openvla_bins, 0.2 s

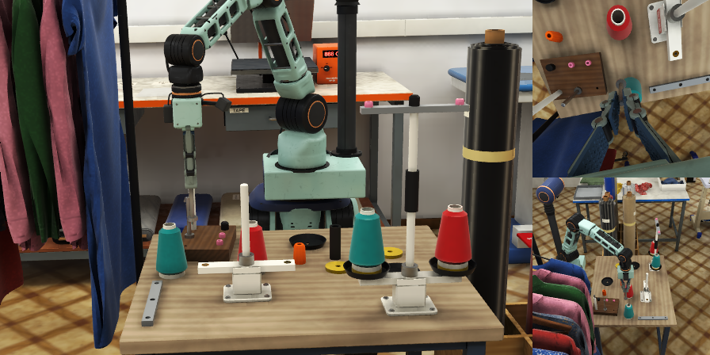R -166 2 1698, 2 96 27, 9 26 -96, 9. Base. Camera 656, -2 -97 -26

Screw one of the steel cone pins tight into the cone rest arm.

140 138 94 128 121 127 0 128 128 128
